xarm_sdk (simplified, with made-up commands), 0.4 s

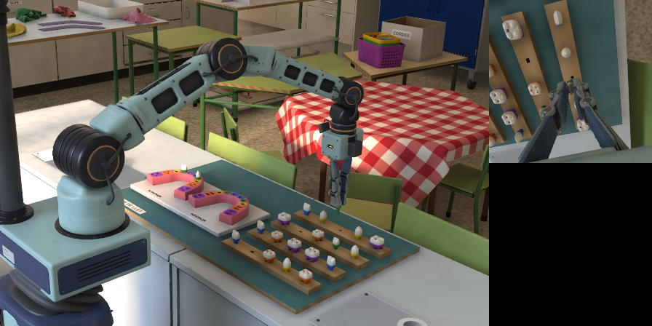R 687 -99 116, 0 -1 -100, 100 4 0, 11. Base. Camera -650 -1184 882, 63 68 -37, 74 -67 2
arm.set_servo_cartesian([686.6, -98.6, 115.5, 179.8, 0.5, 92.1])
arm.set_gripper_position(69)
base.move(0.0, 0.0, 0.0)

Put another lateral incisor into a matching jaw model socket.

arm.set_servo_cartesian([659.1, -17.2, 137.1, 180.2, 0.4, 101.2])
arm.set_gripper_position(46)
